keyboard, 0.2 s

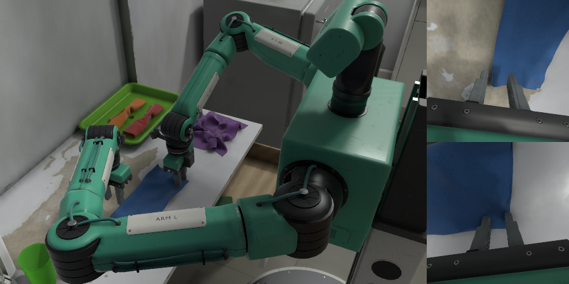R -96 928 977, 1 100 1, 41 -1 91, 23. L -271 870 843, 0 100 0, 91 0 -41, 31. Base. Camera 1692, 0 62 78, 100 -1 0

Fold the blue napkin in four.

R> a1 s1 x4
